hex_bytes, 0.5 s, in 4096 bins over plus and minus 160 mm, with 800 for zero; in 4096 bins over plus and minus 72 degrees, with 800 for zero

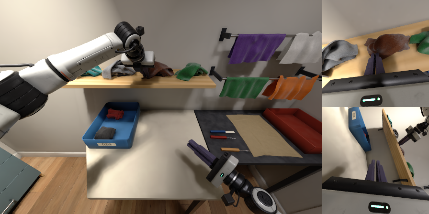R 139 432 284, -63 0 78, 30 -92 24, 7. L -80 215 567, 8 71 70, 99 0 -11, 4. Base. Head 0 38. Camera 577, 0 61 79, 100 0 0

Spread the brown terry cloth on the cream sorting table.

800800800800800800EF59D58845257F783380EFAC800800800800800
